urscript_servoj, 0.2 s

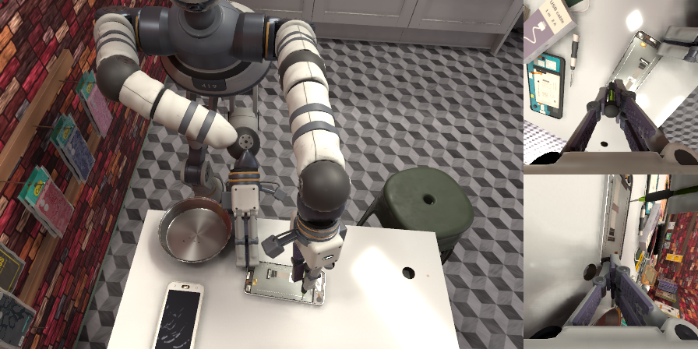R joints 138 -16 65 74 54 64 10, 579 156 23, 82 11 -56, 55 8 83, 0. L joints 149 1 -14 27 12 -82 108, 634 269 92, 17 1 -99, -89 -43 -16, 11. Torso joints 308. Camera 891 196 745, -59 -3 -81, -8 100 2
servoj([2.4039, -0.2743, 1.1390, 1.2910, 0.9451, 1.1224, 0.1757]) # right
rq_move(255) # right
servoj([2.5927, 0.0256, -0.2491, 0.4757, 0.2154, -1.4278, 1.8766]) # left
rq_move(233) # left
set_torso([0.308])

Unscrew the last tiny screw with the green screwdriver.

servoj([2.3987, -0.2764, 1.1371, 1.2850, 0.9496, 1.1196, 0.1704]) # right
servoj([2.5985, 0.0348, -0.1924, 0.4817, 0.1549, -1.4208, 1.3974]) # left
rq_move(254) # left
